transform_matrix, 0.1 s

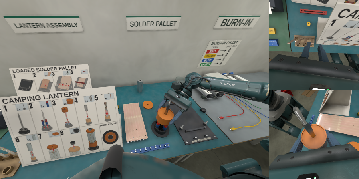R 329 -199 905, -34 67 -66, 89 45 -1, 70. L 332 461 997, 17 -3 -99, -17 -98 0, 27. Base. Camera 113 -15 1277, 75 -14 -64, -18 -98 0
right matrix: -0.294 0.892 -0.343 0.329 0.590 0.452 0.669 -0.199 0.752 -0.006 -0.659 0.905; gripper: 0.070
left matrix: 0.970 -0.173 0.169 0.332 -0.170 -0.985 -0.033 0.461 0.172 0.003 -0.985 0.997; gripper: 0.027
base: 0.000 0.000 0.000

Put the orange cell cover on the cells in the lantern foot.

right matrix: -0.295 0.893 -0.341 0.330 0.592 0.450 0.668 -0.199 0.750 -0.005 -0.662 0.863; gripper: 0.066
left matrix: 0.970 -0.173 0.168 0.332 -0.170 -0.985 -0.033 0.461 0.172 0.003 -0.985 0.997
